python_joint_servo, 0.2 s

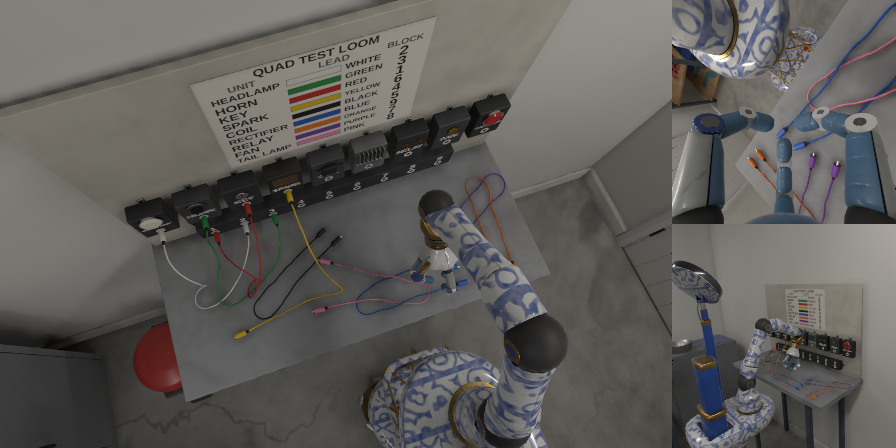R joints 6 20 10 98 -4 91 1, 389 5 120, -49 -4 -87, 87 6 -49, 26, tips 0 -21 133, 19 11 133, -18 11 132. Torso joints 477. Base. Camera 256 315 1225, 30 -10 -95, -31 -95 0
arm.servo_j([0.106, 0.353, 0.174, 1.718, -0.063, 1.588, 0.017])
arm.gripper.move(0.026)
arm.move_thumb(0.000, -0.021, 0.133)
arm.move_index(0.019, 0.011, 0.133)
arm.move_middle(-0.018, 0.011, 0.132)
torso.move(0.477)
base.move(0.000, 0.000, 0.000)

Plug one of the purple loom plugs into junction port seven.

arm.servo_j([0.186, 0.379, 0.173, 1.699, -0.022, 1.588, 0.090])
arm.move_index(0.019, 0.011, 0.132)
